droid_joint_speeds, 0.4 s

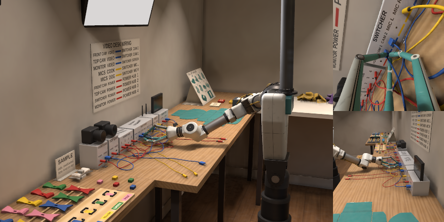R joints 59 63 -89 80 -54 -24 -34, 787 -406 37, 97 2 -23, -23 9 -97, 9, tips 0 -12 200, 10 3 198, -6 9 198. Torso joints 340. Base. Camera -145 1704 717, 35 -91 -22, -93 -36 0

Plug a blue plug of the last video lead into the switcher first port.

[0.00, 0.01, 0.00, 0.02, 0.01, -0.01, -0.01, 0.78, 0.000, -0.047, -0.001, 0.004, 0.002, 0.002, -0.003, -0.001, 0.003, 0.000, 0.000, 0.000, 0.000]
